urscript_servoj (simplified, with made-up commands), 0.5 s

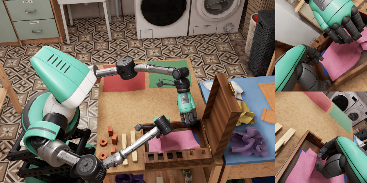R joints 125 30 -79 68 125 -89 -58, 612 -68 82, 1 0 -100, -22 98 0, 10, tips 16 37 122, 21 60 124, 4 65 124, -13 65 122, -28 67 110. L joints 129 11 -79 40 111 -79 -48, 726 21 112, 14 3 -99, -22 97 0, 56, tips 15 -11 124, 21 -82 126, 4 -82 125, -13 -82 122, -28 -85 109. Torso joints 56. Base. Camera 710 -892 1171, -15 70 -70, 98 18 -4
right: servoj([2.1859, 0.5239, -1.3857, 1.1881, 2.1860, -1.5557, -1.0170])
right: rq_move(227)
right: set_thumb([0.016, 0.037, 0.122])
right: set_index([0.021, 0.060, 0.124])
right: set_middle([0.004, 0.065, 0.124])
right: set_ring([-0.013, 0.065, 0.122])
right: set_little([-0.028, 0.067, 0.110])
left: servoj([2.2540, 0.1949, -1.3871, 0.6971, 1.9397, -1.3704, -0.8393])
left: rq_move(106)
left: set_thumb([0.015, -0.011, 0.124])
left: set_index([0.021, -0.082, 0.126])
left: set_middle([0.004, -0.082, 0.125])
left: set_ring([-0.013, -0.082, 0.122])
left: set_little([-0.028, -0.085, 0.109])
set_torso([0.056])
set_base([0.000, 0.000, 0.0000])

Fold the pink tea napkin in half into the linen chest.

right: servoj([2.1358, 0.5356, -1.4135, 1.1565, 2.1715, -1.5323, -1.0948])
right: rq_move(206)
right: set_thumb([0.015, 0.029, 0.124])
right: set_index([0.021, 0.064, 0.125])
left: servoj([2.2536, 0.2333, -1.3850, 0.7286, 1.9144, -1.3452, -0.8711])
left: set_little([-0.027, -0.085, 0.109])
